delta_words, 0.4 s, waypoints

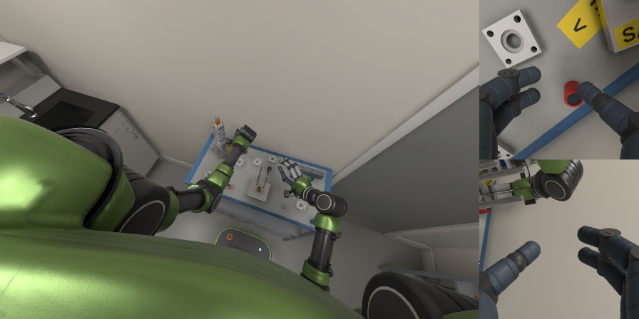R 184 613 315, -48 7 87, 5 -99 11, 35, tips 0 -27 145, 12 26 146, -12 25 147. L 8 835 546, -1 100 -1, -33 1 95, 35, tips 0 27 145, 12 -25 147, -12 -25 147. Base. Camera 910, 0 87 49, 100 0 0

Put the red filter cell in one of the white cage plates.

R right 50 down 97 near 33 tipnear 10 ccw 13 tipright 31 open 1t500500500i500500500m500500500 L right 25 away 31 cw 9 open 1t500500500i500500501m500500501 B500500500
